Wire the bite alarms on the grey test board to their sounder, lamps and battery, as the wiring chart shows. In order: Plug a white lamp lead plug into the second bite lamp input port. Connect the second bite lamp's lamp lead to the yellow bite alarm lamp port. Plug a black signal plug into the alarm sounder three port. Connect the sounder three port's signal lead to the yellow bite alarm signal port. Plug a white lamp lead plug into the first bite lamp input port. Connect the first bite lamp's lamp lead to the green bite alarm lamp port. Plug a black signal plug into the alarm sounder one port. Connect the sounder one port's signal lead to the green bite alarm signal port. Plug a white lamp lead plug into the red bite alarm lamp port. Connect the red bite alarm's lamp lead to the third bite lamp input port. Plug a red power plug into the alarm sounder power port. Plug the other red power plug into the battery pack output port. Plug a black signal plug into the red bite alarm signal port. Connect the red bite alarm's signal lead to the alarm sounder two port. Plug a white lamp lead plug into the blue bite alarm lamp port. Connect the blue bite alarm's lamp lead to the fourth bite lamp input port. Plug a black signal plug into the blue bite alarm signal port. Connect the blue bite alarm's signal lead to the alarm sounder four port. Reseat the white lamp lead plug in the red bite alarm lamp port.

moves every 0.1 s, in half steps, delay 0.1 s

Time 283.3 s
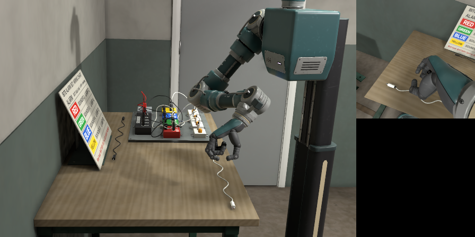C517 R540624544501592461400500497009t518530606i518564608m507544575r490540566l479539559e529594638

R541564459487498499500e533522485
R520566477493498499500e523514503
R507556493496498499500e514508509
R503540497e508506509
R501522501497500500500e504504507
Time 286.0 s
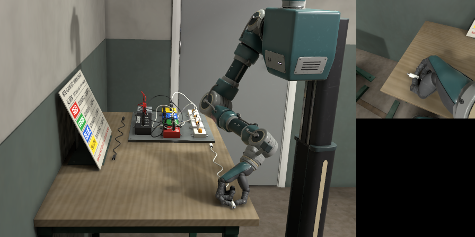C517 R545651529502588453400500495001t518534606i519558608m507544575r490540566l479539559e539600629

Rt500503498i500497498m500500497r500500497l500500498
Rt500505498i500496498
Rm500500497r500500497l501500497
Rt500505498i501495498m500500497r500500497
Rm500500497r500500497l501500498
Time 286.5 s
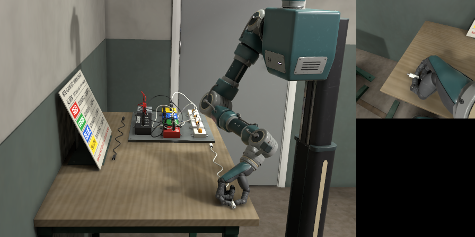C517 R545651529502588453400500495001t518535605i519557607m507544571r490540563l479539557e539600629

Rm500500497r500500497l500500498
Ri501495498m500500497r500500497l500500498
R501486501501502501500t500503499i500496499m500500497l500500498
R501468501503502500500t500501500i500498500m500500497r499501498l500501498
R501448501503500500500r499502500l500501499
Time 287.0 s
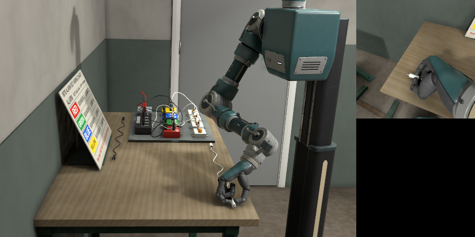C517 R545649529502589454400500496000t518535606i518557608m507544566r491540559l479540553e539600629

R500432508504502501500m500501500l500501500e482490493
R497418520510506501500t500502499m500500501l500500501e479486490
R494410534513510501500t501503498i501497498e482486493
R490422558511514500500t501504498i501496498r500501499e484490510
R484442581511516500500m500501499l500501499e484496532
